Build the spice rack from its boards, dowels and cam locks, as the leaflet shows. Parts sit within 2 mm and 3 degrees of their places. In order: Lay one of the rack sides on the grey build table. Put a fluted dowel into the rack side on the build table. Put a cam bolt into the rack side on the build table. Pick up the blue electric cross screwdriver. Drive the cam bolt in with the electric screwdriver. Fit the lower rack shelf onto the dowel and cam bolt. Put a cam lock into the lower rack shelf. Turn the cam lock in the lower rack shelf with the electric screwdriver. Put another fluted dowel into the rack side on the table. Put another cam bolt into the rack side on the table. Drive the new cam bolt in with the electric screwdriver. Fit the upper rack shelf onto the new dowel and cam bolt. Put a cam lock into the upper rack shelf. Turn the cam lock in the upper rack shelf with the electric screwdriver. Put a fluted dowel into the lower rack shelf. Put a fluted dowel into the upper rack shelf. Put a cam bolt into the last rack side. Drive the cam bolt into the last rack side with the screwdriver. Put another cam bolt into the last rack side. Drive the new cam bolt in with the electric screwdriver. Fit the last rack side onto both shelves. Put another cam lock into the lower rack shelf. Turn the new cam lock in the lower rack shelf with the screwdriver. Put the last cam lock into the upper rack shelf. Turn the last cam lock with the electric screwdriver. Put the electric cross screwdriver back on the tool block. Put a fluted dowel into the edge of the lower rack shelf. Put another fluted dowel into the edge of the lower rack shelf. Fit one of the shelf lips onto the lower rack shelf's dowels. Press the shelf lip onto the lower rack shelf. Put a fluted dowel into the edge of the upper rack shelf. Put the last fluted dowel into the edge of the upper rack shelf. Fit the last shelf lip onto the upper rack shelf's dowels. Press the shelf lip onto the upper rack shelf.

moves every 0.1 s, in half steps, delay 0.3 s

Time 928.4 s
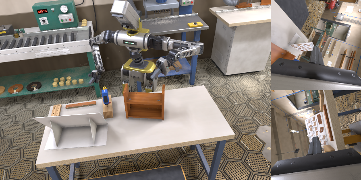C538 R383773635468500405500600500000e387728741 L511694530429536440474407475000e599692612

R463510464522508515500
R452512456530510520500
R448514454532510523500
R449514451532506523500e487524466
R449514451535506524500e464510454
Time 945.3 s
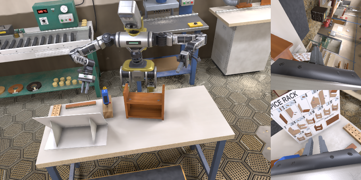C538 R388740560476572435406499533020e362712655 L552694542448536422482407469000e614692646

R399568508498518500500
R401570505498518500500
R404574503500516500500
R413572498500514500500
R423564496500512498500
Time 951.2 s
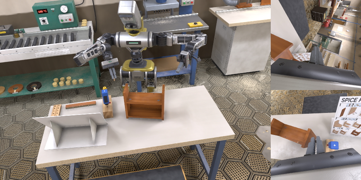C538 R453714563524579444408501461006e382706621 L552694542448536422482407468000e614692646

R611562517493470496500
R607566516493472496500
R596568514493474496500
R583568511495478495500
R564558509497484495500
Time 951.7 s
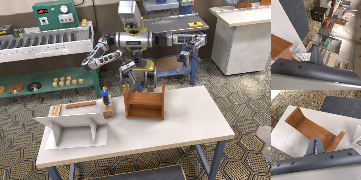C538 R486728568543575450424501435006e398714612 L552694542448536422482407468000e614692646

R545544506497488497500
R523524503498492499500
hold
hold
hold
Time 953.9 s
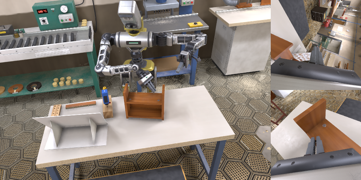C538 R518748563556571456438500421006e420723609 L552694542448536422482407469000e614692646

hold
R496500501
R498500499
R500502498
R501504498
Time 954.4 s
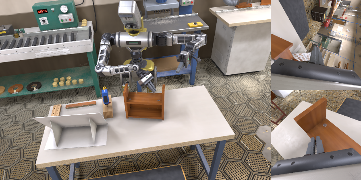C538 R518748564556571457438500421006e420724609 L552694542448536422482407469000e614692646

R502506500
hold
hold
hold
R500510498
R500516498
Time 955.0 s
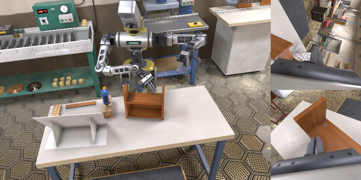C538 R518749564556571457439500421006e420724609 L552694542448536422482407469000e614692646

R500518498
R500522498
R500524498
hold
R500522498
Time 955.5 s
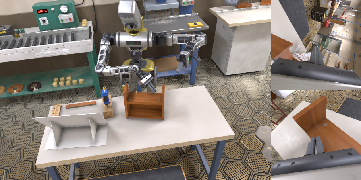C538 R518750564556570456439500421006e420725609 L552694542448536422482407469000e614692646

R500520498
R500510498e505508503
R500502498
R500500500
hold
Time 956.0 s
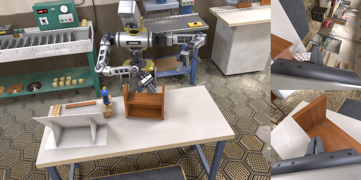C538 R518750564557570456439500421006e419725610 L552694542448536422482407469000e614692646

hold
R500500498500500500514
hold
hold
hold
R492488508
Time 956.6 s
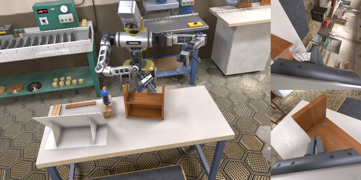C538 R518750564556571457439500421018e420726610 L552694542448536422482407469000e614692646

R478470518
R469458524
R465454527
R474466521
R490484509
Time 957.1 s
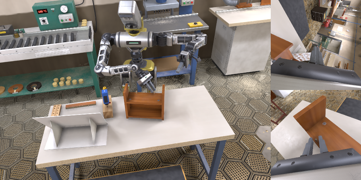C538 R516747565556571457439500421020e418725610 L552694542448536422482407469000e614692646

hold
hold
hold
R493476498487500487536
R486450495473502472500
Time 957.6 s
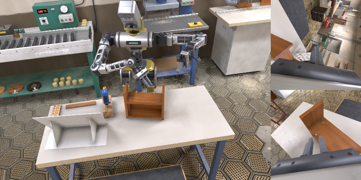C538 R510740570556571456438500421020e412722610 L552694542448536422482407469000e614692646

R478436493466502463500
R471434492464500461500
R462438495464500459500e444548557
R448442496462498460500e441550570
R428448499462494460500
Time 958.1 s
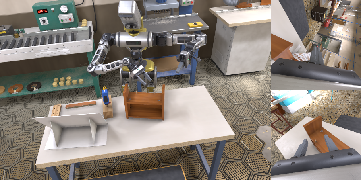C538 R507729568568547444438497422056e405726614 L552694542448536422482407469000e614692646

R410456501462492464500
R394472505466490471500
R384488507473488482500
R381504508480488493500
R383514508486486501500
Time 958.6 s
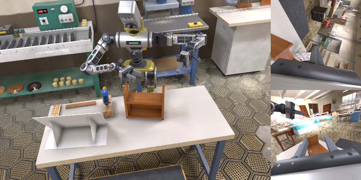C538 R488715568579499439439492421056e386735633 L552694542448536422482407469000e614692646

R382524506492486510500
R380530506494488520500
R383538508499488529500
R385544509505488536500
R387548509509488545500
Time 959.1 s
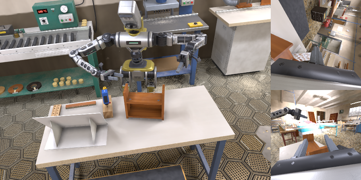C538 R458717571586490450449481416056e363713651 L552694542448536422482407469000e614692646

R389550510510490551500
R398552510511492553500
R406552510513492554500
R412550511515494554500
R416548512515494554500
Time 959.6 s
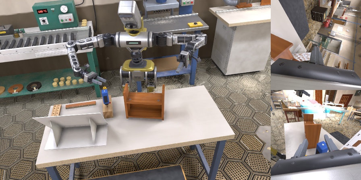C538 R424730574588528461470468410056e358698663 L552694542448536422482407469000e614692646

R419548515515494554500
R422550517515494554500
R420554519517496554500
R419558522517496554500
R415564524517494554500
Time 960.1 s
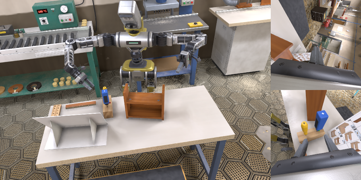C538 R403743578567569472490471405056e357694664 L552694542448536422482407469000e614692646

R412570527519494553500
R411578532520494549500
R415586531517494543500e504502481 Le500500498
R432590527512494532500
R453586518509496520500
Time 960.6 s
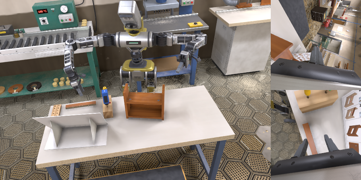C538 R377762586521597491508489401056e358693662 L552694542448536422482407469000e614692646

R476576510
R494558501501500504500
R502532500
hold
R500500500
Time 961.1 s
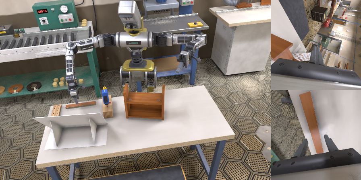C538 R364783591501600500512500401056e359697656 L552694542448536422482407468000e614692646

hold
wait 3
R513512503
R524526505
R517532504
R506530501
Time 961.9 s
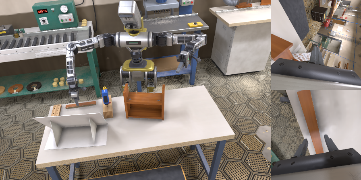C538 R364787591500600500512500401056e360698654 L552694542448536422482407469000e614692646

R502526500
R502520500
R500510500
hold
hold
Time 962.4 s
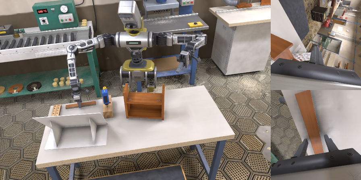C538 R367795592500600500512500401056e361701652 L552694542448536422482407468000e614692646

R500500500500500498460
R500500500500500498460
R500500500500500500460
R500500500500500500490
R500498500500500500490
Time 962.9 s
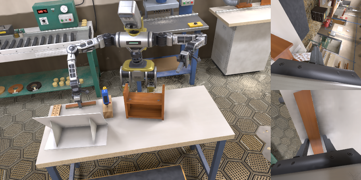C538 R367796592500600500512500401036e361701651 L552694542448536422482407469000e614692646

R500492500500500500490
R500482500
R500468500
R500460500
R500458500
R500464500
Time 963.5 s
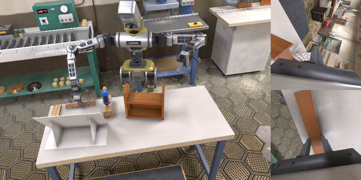C538 R367794592500600500512500401036e361700652 L552694542448536422482407468000e614692646

R500478500
hold
hold
hold
B496500502
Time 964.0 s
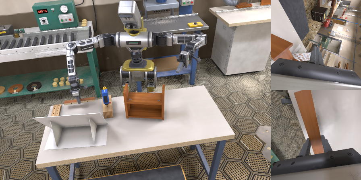C538 R367785592500600500512500401036e359698656 L552694542448536422482407469000e614692646

B483500507
B468500514
B458499518
B456499519
B463499516
B478500510
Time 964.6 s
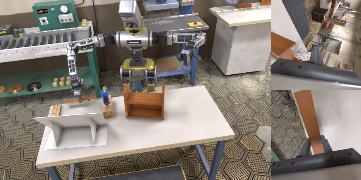C538 R370785596501600501514501401036e361698660 L556695550450536421483407468000e616692656

hold
hold
hold
hold
hold
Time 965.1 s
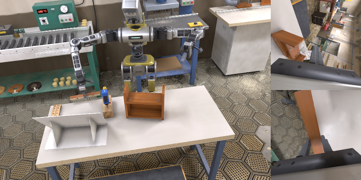C538 R376784607500600500519500402036e364698670 L564694571454536419485407468000e619692678

hold
hold
hold
R512478498497502492500
R527454491493506485500
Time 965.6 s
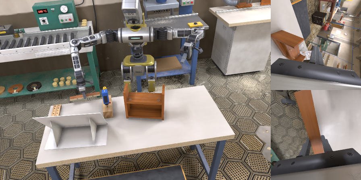C538 R376785606500600500519500402036e364698669 L564694569454536419484407467000e619692677

R540432487490510479500
R550418483489512473500
R557404476486514468500
R560396470482516466500
R561394463480520465500
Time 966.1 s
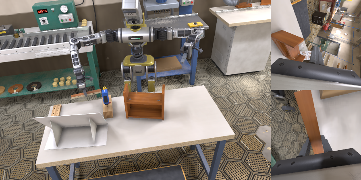C538 R381776604510599495515494401036e362696673 L564694569454536419484407467000e619692677

R562394459480520463500
R564394457479520461500
R563396455477522459500
R563398453477524457500
R563400451479524457500e502492500
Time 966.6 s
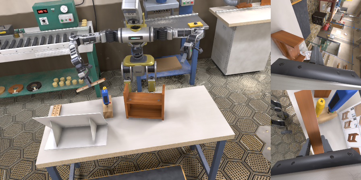C538 R398747596539589475493476403036e361693680 L564694569454536419484407467000e619692677

R561408453480524455500e503490493
R561416455480524455500
R560422459482522452500
R561428463484520452500
R559438466488520451500
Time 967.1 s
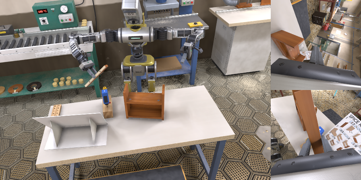C538 R416719583561560448460467415036e361691680 L564694569454536419484407467000e619692677

R560446470489520449500
R561454476489518449500
R562462482491516449500
R562472485495516448500
R563480491497516448500
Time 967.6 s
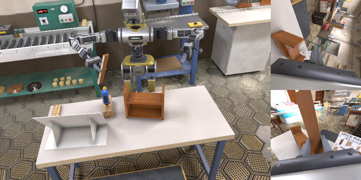C538 R432701572567521429431482430036e362692675 L564694569454536419484407467000e619692677

R564490497499516447500
R565502501502514449500
R566514507504514449500
R567524513506516448500
R568536517507516448500
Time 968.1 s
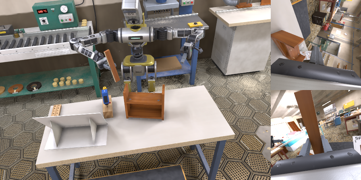C538 R448694569558489419421514441036e366694662 L564694569454536419484407467000e619692677

R570546521512516449500
R569556523514516449500
R569566523516518451500e605590452
R568574521516518453500e614588467
R566578519519518454500
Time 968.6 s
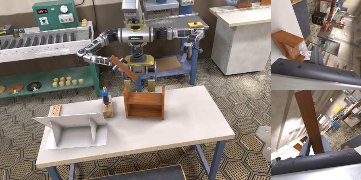C538 R470702573533470410433560456036e383711643 L564694569454536419484407467000e619692677

R563580514521518454500
R562582508521518454500
R559582498521516454500
R553576489523514456500e595538521
R542562485520512464500
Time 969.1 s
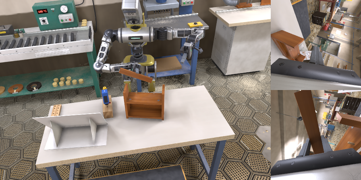C538 R488723578503478402463590479036e414736636 L564694569454536419484407467000e619692677

R532546483515508471500
R516524489508504485500
R506508497503500495500
R500500500
hold
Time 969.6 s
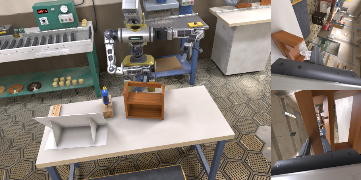C538 R501742575485499401498600499036e438746642 L564694569454536419484407467000e619692677

hold
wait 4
R500498498
hold
hold
hold
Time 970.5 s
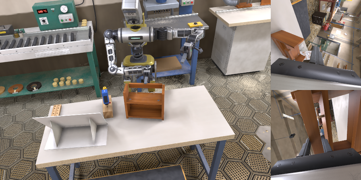C538 R502743575485500401500600500036e439746642 L564694569454536419484407467000e619692677

R499498480
R496500462
R495502460
R497504468500502500500
R499506480
R501510492
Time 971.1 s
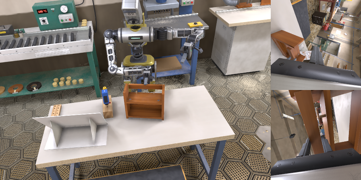C538 R501743570485500401500600500036e439745641 L564694569454536419484407467000e619692677

R500512498
R500512502
R500516502
R500520500
R500522500
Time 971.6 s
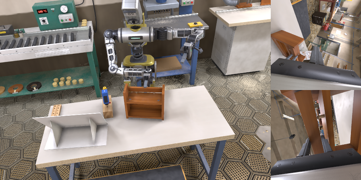C538 R501744565484500401501600500036e440744640 L564694569454536419484407467000e619692677

hold
hold
R500502498500500500500
hold
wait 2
R500500500
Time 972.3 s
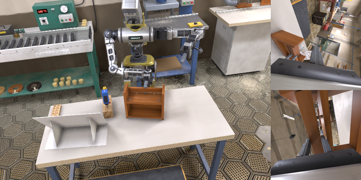C538 R501745566484499401500600499036e440745641 L564694570454536419484407467000e619692677

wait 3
R500500500500500500510
R500500500500500500507
hold
hold
R500500502
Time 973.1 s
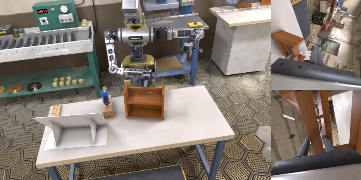C538 R501745566484500401500600500044e440745641 L564694569454536419484407467000e619692677

R502500514
R504500526
R506498534
R506498536
R504500522
R501500506
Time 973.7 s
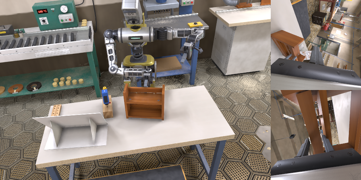C538 R501745569484500401500600499043e440746642 L564694569454536419484407467000e619692677

hold
hold
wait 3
R489492516500490498460 L481506493
R474482529502480498460 L461516484498498500500
R453474522504470499475 L443528475496496499500
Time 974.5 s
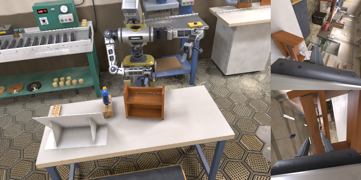C538 R502745574484499401500600499043e440747643 L564694569454536419484407467000e619692677

R436466507502462500500e364474497 L435536472494498499500
R428464484498464500500e362456499 L433544475492500501500
R433470463496472503500e385450503 L436550478490500504500
R455486451498484502500e435462501 L439550486488500504500
R478502451e479480495 L444550493488502504500
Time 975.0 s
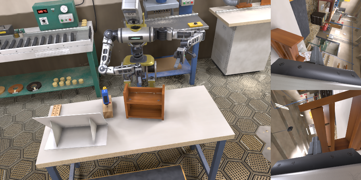C538 R490739577510501400501600501000e418745643 L551701564455533417485406470000e617694669

R493506471 L447546501489504506500
R498502490 L449542509487504508500
L452544514485504509500
L452546518485504509500
L455548522483502509500
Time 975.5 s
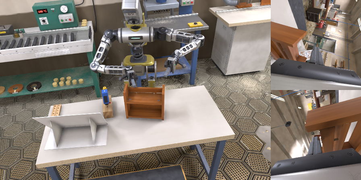C538 R482737567520500402500600500000e402737643 L534715562451522415489403481000e613701659

L461550519483500509500
L467558512485496509500
L474562500487492508500
L483546481491494506500
L490522465
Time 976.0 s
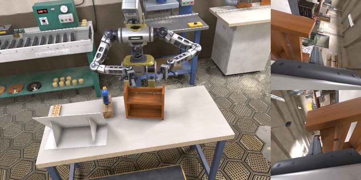C538 R482737567519500402500600500000e403737643 L523727567448507415496400494000e608720658

L496506474
hold
hold
hold
hold
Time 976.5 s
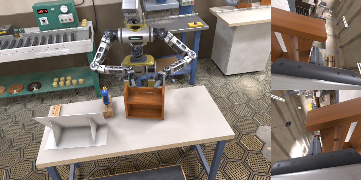C538 R482737567519500402500600500000e403737643 L518737562451499413501400500000e599735658

hold
L502498500
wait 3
R500508500 L500510500
R500518500 L500520500
R500524500 L500524500
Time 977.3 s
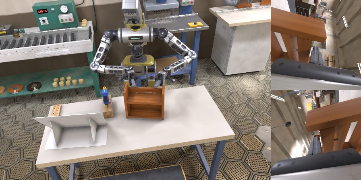C538 R482737567519500402500600500000e403737643 L518736562451500413500400500000e599735658

R500524500 L500524500
R500530500 L500534500
R500536500 L500540500
R500542500 L500544498
R500546500 L500548498
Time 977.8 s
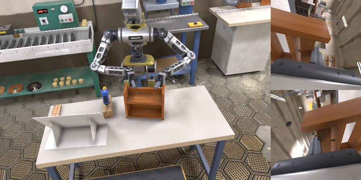C538 R482739567519499402500600499000e403739644 L518739562451498413501400502000e598738659

L500546498
R500540500
L500542498510498498500
hold
hold
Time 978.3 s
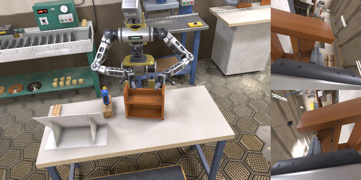C538 R482741567519496402500600496000e404740645 L518741562451496413501400504000e595742661

R500556500 L500550498
R500570500 L500556498
R500568500 L500554498
hold
hold
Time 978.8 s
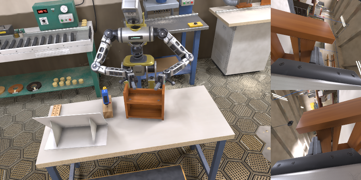C538 R482741567519496402500600496000e404741645 L519741562452496412501400504000e595743661

R500560498 L498548498
R500538498e496498499 L498532498
R500514498e493490493 L498514498
R500492500e493488493 L500494498
R500472500e494484491 L500474500
